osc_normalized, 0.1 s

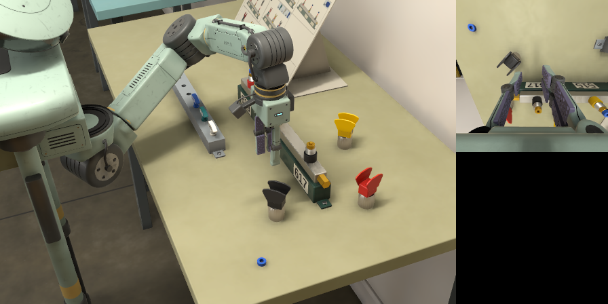R 582 -219 141, 0 0 -100, 1 100 0, 37. Base. Camera 170 -1153 921, 25 75 -61, 93 -35 -5

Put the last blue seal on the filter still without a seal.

[-0.081, -0.137, -0.017, 0.000, 0.000, 0.000, 0.38, 0.000, 0.000, 0.000]
